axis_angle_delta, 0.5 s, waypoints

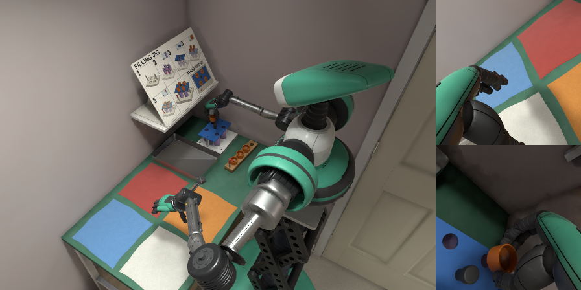R 595 -381 139, -3 -21 -98, 99 -11 0, 33, tips 15 21 124, 24 69 125, 6 69 125, -10 43 56, -22 42 51. L 378 277 204, 0 0 -100, -100 0 0, 96, tips 15 12 123, 21 -106 124, 4 -106 125, -13 -107 122, -28 -104 102. Base. Camera -124 797 1273, 36 -62 -70, -86 -51 1

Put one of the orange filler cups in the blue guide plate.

right position: -0.1 0.1 -0.3; rotation: 0.12 0.01 -0.99 0.5; gripper: 1.8; thumb: 0.1 1.3 -0.3; index: -0.1 -0.8 -0.2; middle: 0.0 -0.6 -0.2; ring: 0.0 0.0 0.0; little: 0.1 -0.1 0.1
left position: 0.0 0.0 0.0; rotation: 0.77 -0.64 0.09 0.3
base: 0.0 0.0 0.0
